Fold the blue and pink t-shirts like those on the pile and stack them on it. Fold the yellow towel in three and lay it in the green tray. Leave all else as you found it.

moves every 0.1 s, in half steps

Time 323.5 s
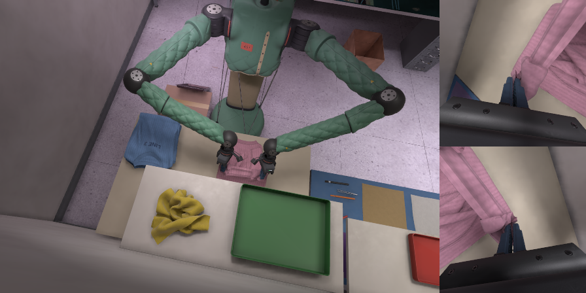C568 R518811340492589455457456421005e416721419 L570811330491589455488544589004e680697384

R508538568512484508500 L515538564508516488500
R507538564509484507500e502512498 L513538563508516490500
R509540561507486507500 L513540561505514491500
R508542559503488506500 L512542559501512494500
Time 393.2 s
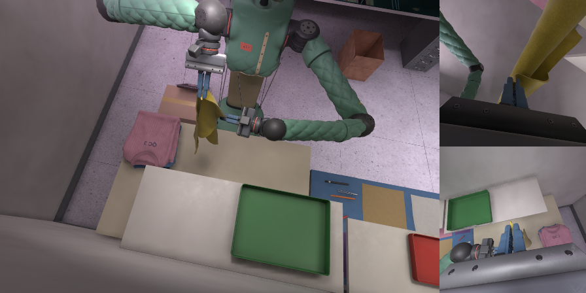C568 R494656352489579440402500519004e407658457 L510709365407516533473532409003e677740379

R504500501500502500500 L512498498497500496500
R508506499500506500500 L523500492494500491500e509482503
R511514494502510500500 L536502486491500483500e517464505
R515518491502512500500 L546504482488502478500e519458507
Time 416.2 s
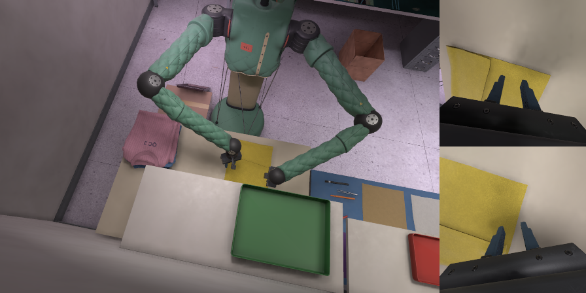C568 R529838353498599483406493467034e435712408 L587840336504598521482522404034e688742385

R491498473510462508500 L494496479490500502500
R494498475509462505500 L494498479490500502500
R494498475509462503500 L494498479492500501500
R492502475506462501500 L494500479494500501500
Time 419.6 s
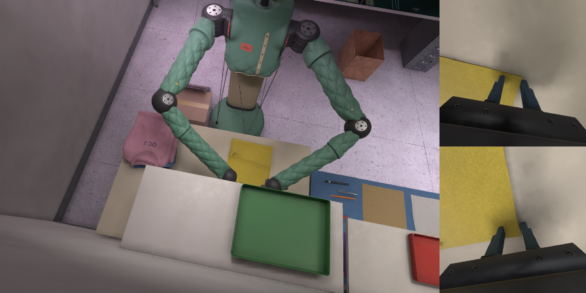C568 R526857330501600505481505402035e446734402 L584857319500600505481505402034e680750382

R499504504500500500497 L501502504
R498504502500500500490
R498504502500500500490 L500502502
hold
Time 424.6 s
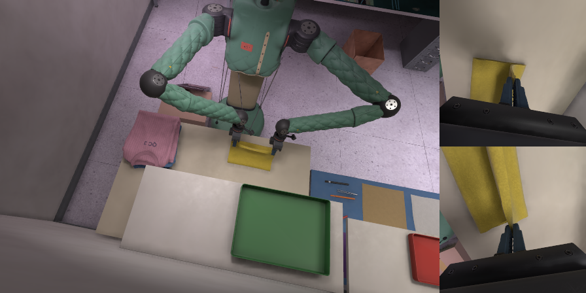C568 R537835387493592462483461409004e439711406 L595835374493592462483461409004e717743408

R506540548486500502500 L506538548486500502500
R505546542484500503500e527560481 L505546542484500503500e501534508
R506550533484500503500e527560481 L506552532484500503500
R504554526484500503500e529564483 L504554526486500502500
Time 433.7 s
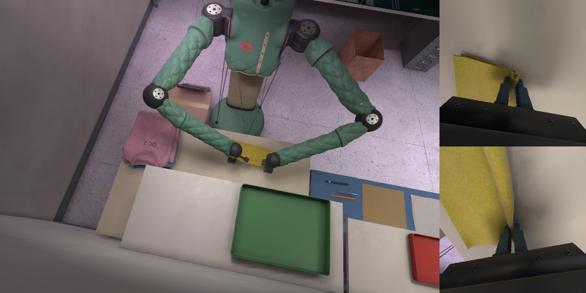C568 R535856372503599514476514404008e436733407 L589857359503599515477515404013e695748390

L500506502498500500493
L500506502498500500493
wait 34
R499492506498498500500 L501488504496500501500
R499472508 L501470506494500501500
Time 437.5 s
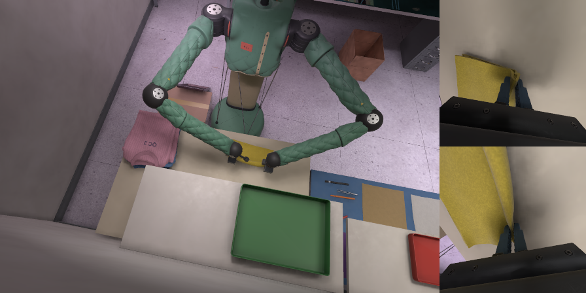C568 R535855373503599513477514404007e435733407 L589855359503599514476514404012e695748390

R500448512494500501500e496466501 L502444512494500501500e513474504
R501424516492500501500e494450503 L503422518494500501500e515464505
R504412522492500501500 L504412522492498501500e522462510
R504414524492498503500 L507416527490498502500e527466516
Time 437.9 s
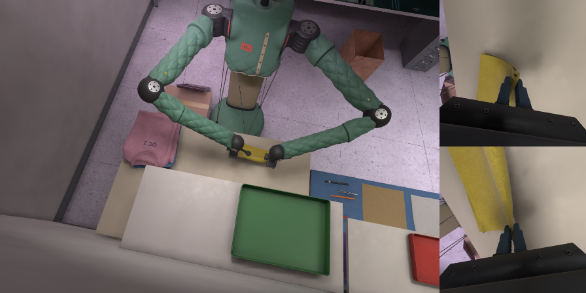C568 R536841376502600509476509403007e433722408 L590841363502600509477509403012e701741393

R506420525490498504500 L507418529490498502500
R510420523490498502500 L509420527490498502500
R509420519490498502500 L510420521490498502500
R508418511490498502500e499446508 L508418513490498502500
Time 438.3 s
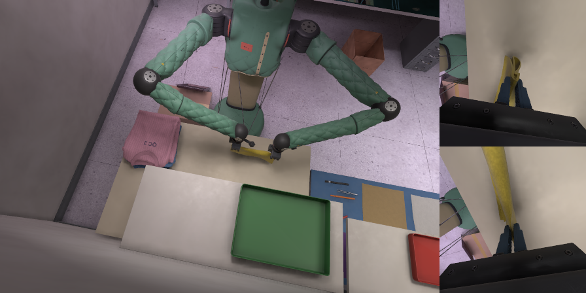C568 R538824379500600501478501402007e431711411 L592824367500600502478502402012e708734398

R509414505492498501500 L509412505492500501500e517464513
R510412496494498503500 L510412500494500501500e514464512
R511416494496500503500e508478501 L511416496494498501500e514468512
R512414490494500501500e505462507 L513416492494498501500e516470511
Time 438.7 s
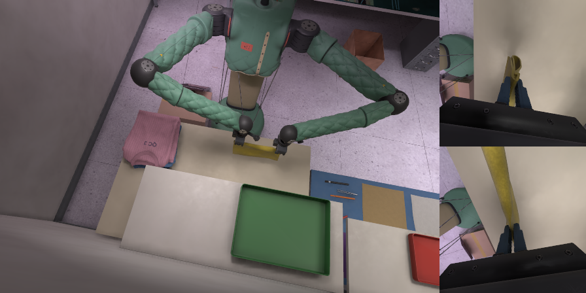C568 R540807378499600497479497402007e431699413 L595807367499600497479497402012e713726402

R512418490e511458506 L512416490494498501500
R514418487494498501500e513456506 L516416489
R516416485494498501500e513462504 L516414489494498501500
R516416485494498501500e515464504 L516416489494498501500
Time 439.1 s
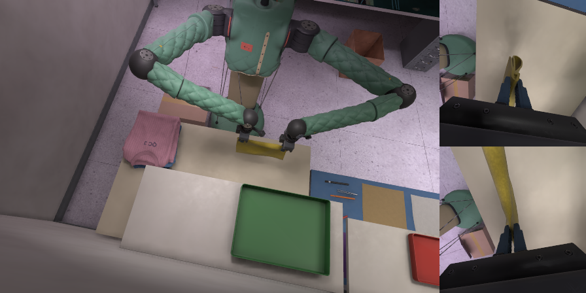C568 R544790375499600493480493402007e432689415 L598790364498600494480493402012e717720407

R515416483496498501500e515466504 L516418487494498499500
R515418483496498501500e517468503 L516418485494500499500
R515418481494500501500e517468503 L513418483494500501500
R513418481494500501500e517468503 L514418485494498501500
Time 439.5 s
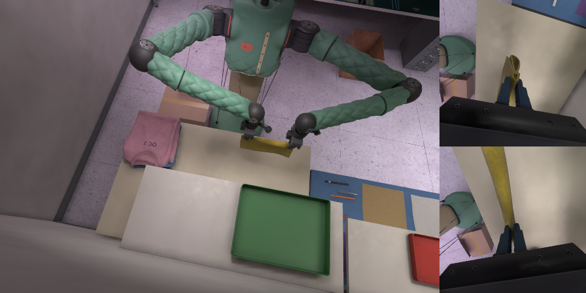C568 R547773371498599490480490402007e435680417 L601773360498599490480490402012e720714410

R513418481494500501500e517470503 L513416483494498501500
R513418480494500501500e519470503 L515416481494500501500
R512420478494498501500e521474502 L512418478494500501500
R512416474494498501500e521474502 L512416474494500501500
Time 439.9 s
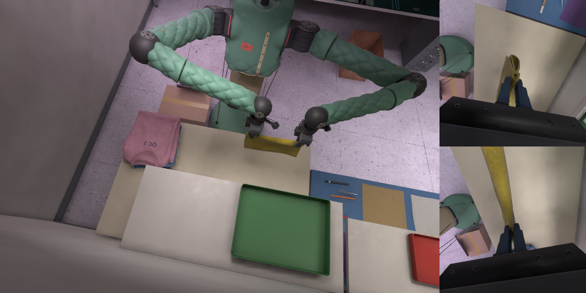C568 R550757366497599486481486403007e437671420 L605757356497599487481486403012e722709413

R509420472494500501500e522478500 L510420474494498501500
R511418470494500501500e524476498 L511416470492498501500
R511420470494500501500e526478497 L511420470492500499500
R511422468494500501500e528480495 L511422468494500499500
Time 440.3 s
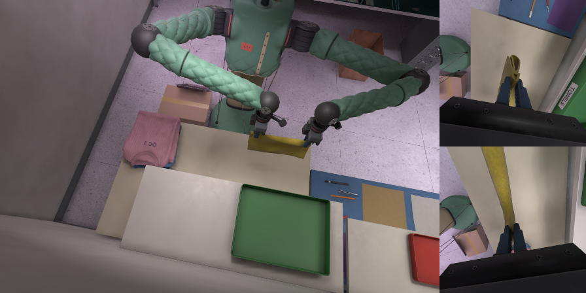C568 R553741359497598483481482403007e441665422 L607741349497598483481483403012e721704414

R510422464494500501500e530482495 L510422464494500501500
R509424460494500501500e531484493 L509422460492498501500
R509428458494500501500e533488490 L509428458492500501500
R508428454492500501500e535488490 L506428454492500501500
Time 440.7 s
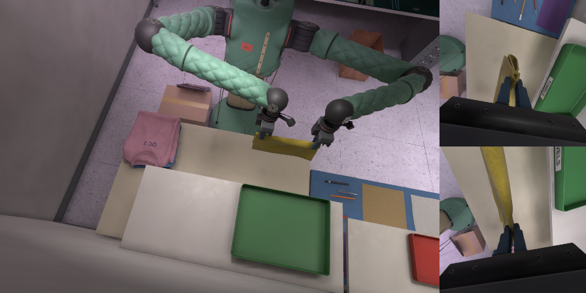C568 R555726350496598479482479404007e445660422 L610726340495598479481479404012e719699413

R505432448492500501500e536490488 L505430446492500501500
R504438442490500502500e538494483 L506436442490498500500
R501442435490498502500e539498481 L503442435488498500500
R500448431488500502500e541502479 L500448431488500502500
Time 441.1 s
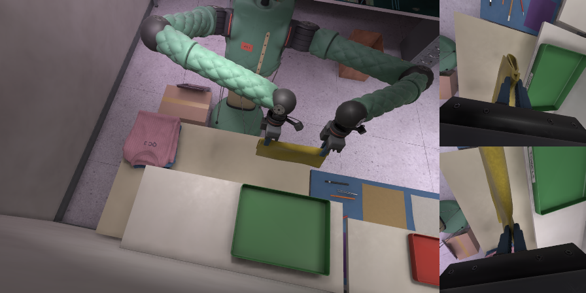C568 R556714337495596474482473405007e451656421 L611714327495596474482473405012e715694410

R497452427488500502500e543506478 L499454427488500502500
R499456425488500502500e547508476 L497456425488500502500
R495462424490500502500e546512474 L495462424488500502500
R495466424490500502500e547516469 L492464422488500502500
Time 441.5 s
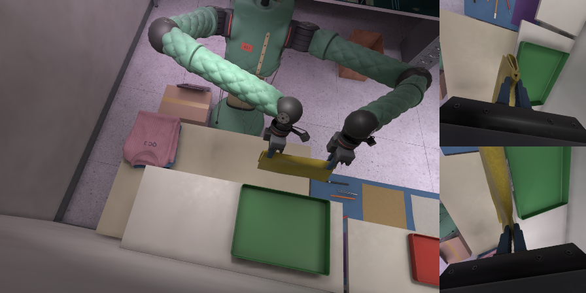C568 R556706321493594467483467407006e458656419 L611706311493594468483467407012e709691405

R491472422488500502500e547520467 L492470422488500502500
R490476421488500502500e549522467 L490474421488500500500
R486484419488500502500e549528467 L488484419486500500500
R486492419488500502500e549532465 L484490420486500502500
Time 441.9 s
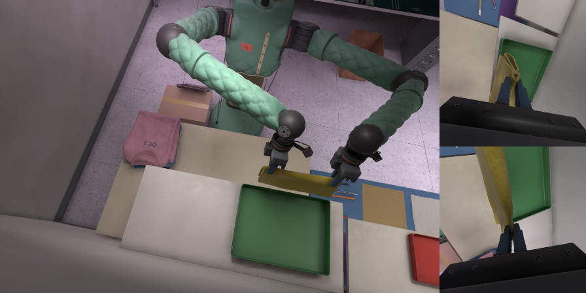C568 R554702304492592461483460410006e466657415 L609702293493592461483460410012e701689400

R484498418488500502500e550538463 L484496418486500502500
R484502420488500502500e550540463 L484500418486500502500
R484506420488500502500e554546460 L484508418486498502500
R484510420488500502500e554548462 L484510420488500502500
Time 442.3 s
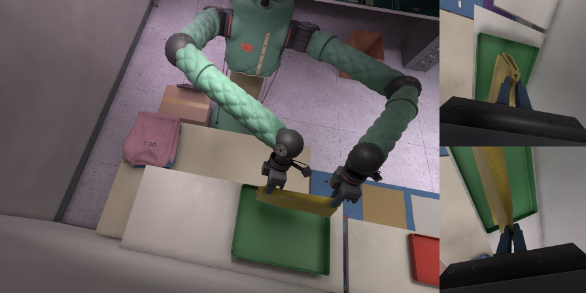C568 R552703286491589455484454413006e473662410 L606703276491589454484454413011e693689394

R484516420486500502500 L482514420488500502500
R482520422488500502500 L482518422488500502500
R483526426488500502500 L483524426486500502500
R483526428488500500500 L483526428486500502500
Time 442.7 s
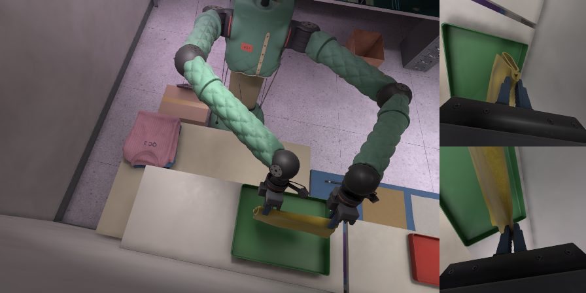C568 R548708269490585448484447416006e481669405 L603708259490585449484448416011e684692387

R486526444490500502500 L488524441e448522469
R489518461 L489516461492500499500
R493508483496500501500 L493504483
hold
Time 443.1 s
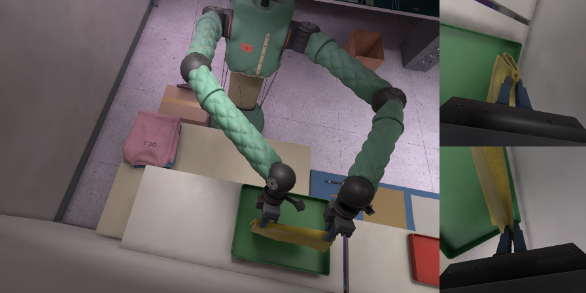C568 R547712261489583446485445418006e485675401 L602712251490583445484444418011e679694384

hold
hold
hold
R498500502
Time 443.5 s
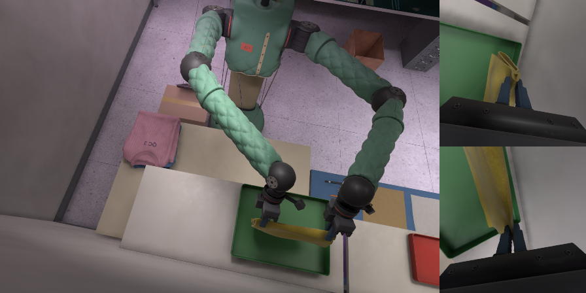C568 R547712261489583445485444418006e485675401 L602712251490583445484444419011e679694384

hold
hold
hold
hold
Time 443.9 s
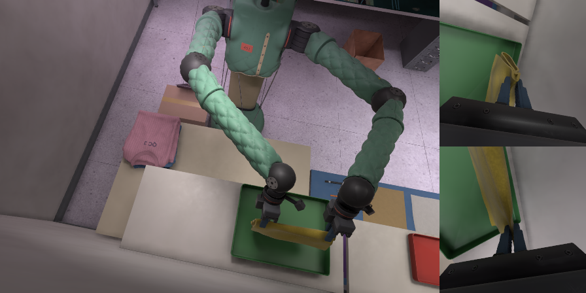C568 R547712261489583445485444418006e485675401 L602712251490583445484444418011e679694384

hold
hold
hold
hold
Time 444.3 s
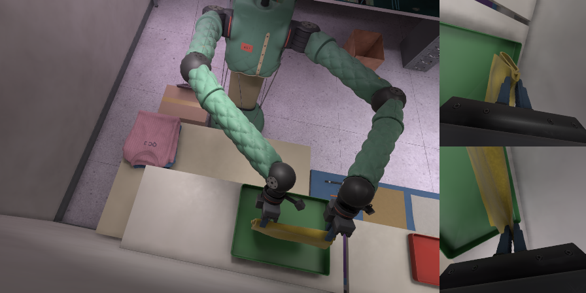C568 R547712261489583445485444418006e485675401 L602712251490583445484444418011e679694384

hold
hold
hold
hold
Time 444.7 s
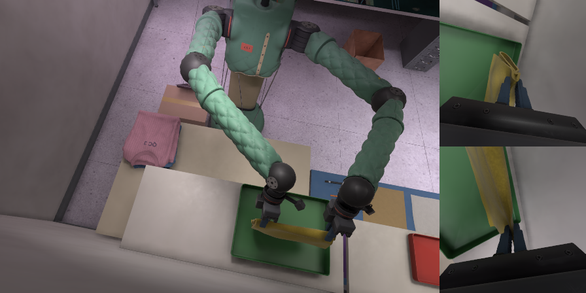C568 R547712261489583445485444418006e485675401 L602712251490583445484444418011e679694384

hold
hold
hold
hold
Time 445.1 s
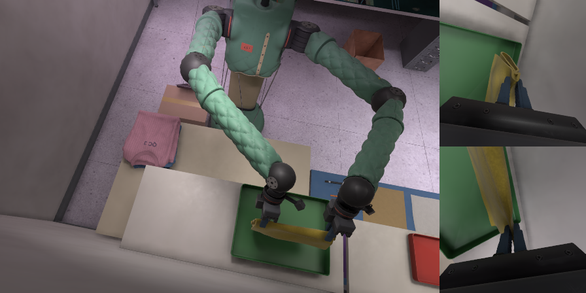C568 R547712261489583445485444418006e485675401 L602712251490583445484444418011e679694384

hold
hold
hold
hold
hold
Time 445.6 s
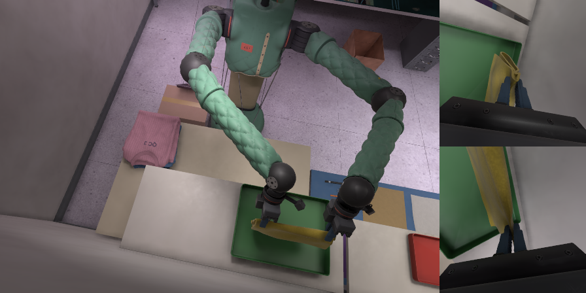C568 R547712261489583445485444418006e485675401 L602712251490583445484444418011e679694384

hold
R495496495498500500500 L495496495498500500500
R493496485 L493496485496500501500
R489500473496500501500 L489498471494500501500
R488502464494500501500 L490500463494500501500
